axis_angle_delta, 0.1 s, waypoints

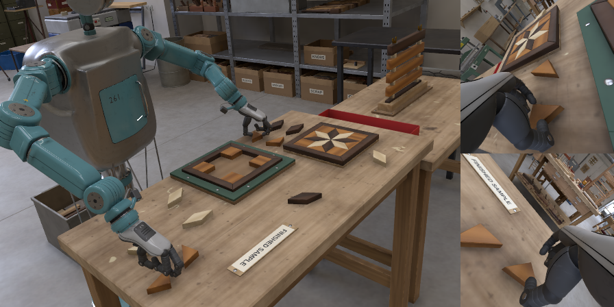R 586 -497 39, 0 0 -100, 100 -10 0, 30, tips 16 16 107, 16 78 108, 6 44 74. L 480 310 8, 0 0 -100, -96 -27 0, 21, tips 17 -22 106, 17 -71 107, 6 -44 73. Base. Camera 1126 -1074 687, -44 79 -43, 89 44 -12

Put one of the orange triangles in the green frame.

right position: 0.0 0.0 0.0; gripper: 3.0; thumb: 0.1 -0.1 0.0; index: 0.0 0.0 0.0; middle: -0.1 0.0 0.0
left position: 0.0 0.1 0.0; gripper: 0.6; thumb: -0.1 -0.4 -0.1; index: 0.0 0.4 -0.1; middle: 0.0 0.0 -0.1
base: 0.0 0.0 0.0
